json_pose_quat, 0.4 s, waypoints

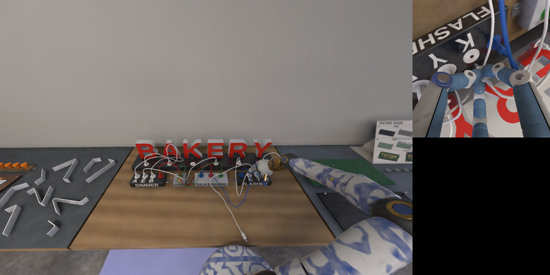R 577 -135 82, 48 38 -79, 58 54 62, 3, tips 0 -5 142, 11 3 145, -11 3 145. Base. Camera 28 149 717, 82 -2 -58, -2 -100 0
{"arm": {"position": [0.577, -0.135, 0.082], "rotation": [0.152, 0.385, 0.863, 0.289], "gripper": 0.003, "thumb": [0.000, -0.005, 0.142], "index": [0.011, 0.003, 0.145], "middle": [-0.011, 0.003, 0.145]}, "base": [0.000, 0.000, 0.000]}

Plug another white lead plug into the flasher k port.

{"arm": {"position": [0.577, -0.134, 0.076], "rotation": [0.150, 0.384, 0.866, 0.283], "gripper": 0.010, "thumb": [0.000, 0.006, 0.135], "index": [-0.013, -0.008, 0.129], "middle": [0.014, -0.008, 0.129]}}
